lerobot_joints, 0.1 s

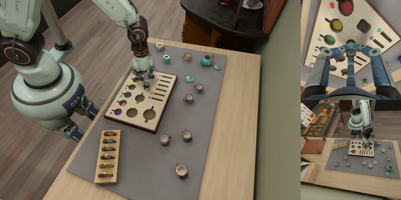R joints -21 24 117 -5 32 20, 386 158 84, 0 0 -100, 100 8 0, 17, tips 0 -16 147, 15 8 146, -15 8 147. Torso joints 280. Base. Camera 660 -344 682, -28 53 -80, 93 36 -8
{"j1.pos": -21.3, "j2.pos": 23.7, "j3.pos": 117.2, "j4.pos": -4.7, "j5.pos": 32.2, "j6.pos": 20.4, "grip.pos": 12, "thumb_x.pos": 0.0, "thumb_y.pos": -15.6, "thumb_z.pos": 146.6, "index_x.pos": 14.7, "index_y.pos": 8.3, "index_z.pos": 146.3, "middle_x.pos": -14.6, "middle_y.pos": 8.1, "middle_z.pos": 146.5, "t1.pos": 280.4, "forward.pos": 0.0, "left.pos": 0.0, "turn_left.pos": 0.0}

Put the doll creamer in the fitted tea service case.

{"j1.pos": -21.3, "j2.pos": 24.3, "j3.pos": 117.4, "j4.pos": -5.2, "j5.pos": 31.4, "j6.pos": 21.0, "grip.pos": 2, "thumb_x.pos": 0.0, "thumb_y.pos": -6.8, "thumb_z.pos": 142.6, "index_x.pos": 4.7, "index_y.pos": 2.5, "index_z.pos": 141.4, "middle_x.pos": -4.5, "middle_y.pos": 0.6, "middle_z.pos": 140.7, "t1.pos": 280.4, "forward.pos": 0.0, "left.pos": 0.0, "turn_left.pos": 0.0}
